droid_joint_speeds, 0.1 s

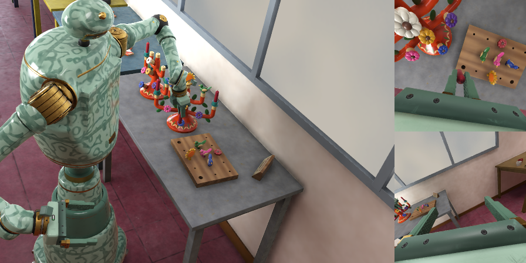R joints -43 32 59 115 -76 73 -82, 289 -475 1143, 84 50 -21, 48 -87 -12, 110. L joints 90 79 -118 129 79 -83 -52, 329 376 985, 16 16 -97, 69 -72 0, 16. Torso joints 447. Base. Camera 643 -1185 2112, -11 79 -61, 96 25 15

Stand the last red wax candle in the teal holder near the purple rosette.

[0.00, 0.01, -0.01, -0.01, 0.00, 0.00, 0.00, 0.00, 0.41, 0.58, 0.38, 0.23, 0.98, -0.72, -0.18, 0.89, 0.000, 0.000, 0.000, 0.00]
